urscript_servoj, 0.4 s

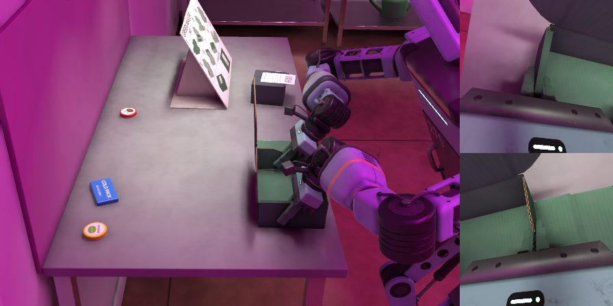R joints 95 41 -84 130 32 -95 90, 488 -156 32, 63 -6 -77, -10 -99 0, 3. L joints 112 31 -98 117 50 -80 86, 516 84 32, 51 -5 -86, -9 -100 0, 10. Torso joints 403. Base. Camera 742 1122 888, -8 -84 -54, -100 8 2
servoj([1.6509, 0.7167, -1.4741, 2.2617, 0.5559, -1.6495, 1.5742]) # right
rq_move(249) # right
servoj([1.9495, 0.5331, -1.7040, 2.0354, 0.8722, -1.3908, 1.5059]) # left
rq_move(233) # left
set_torso([0.403])
set_base([0.000, 0.000, 0.0000])

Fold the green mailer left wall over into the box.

servoj([1.6487, 0.7137, -1.4799, 2.2555, 0.5461, -1.6476, 1.5743]) # right
rq_move(255) # right
servoj([1.9052, 0.5269, -1.7301, 2.0056, 0.8236, -1.3603, 1.5081]) # left
rq_move(238) # left
set_torso([0.402])
set_base([0.000, 0.000, -0.0001])
